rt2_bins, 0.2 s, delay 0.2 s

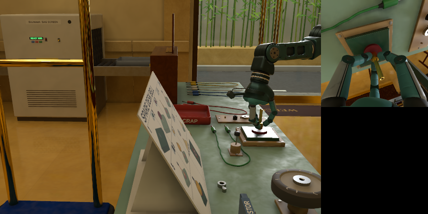R 566 -203 943, -27 1 -96, -96 1 27, 16, tips 0 -16 152, 15 9 152, -14 8 152. Base. Camera 1565 261 1323, -69 -66 -29, -69 73 0

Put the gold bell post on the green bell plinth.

0 128 128 128 128 128 133 223 128 125 128 131 129 129 127 129 128 128 128 128
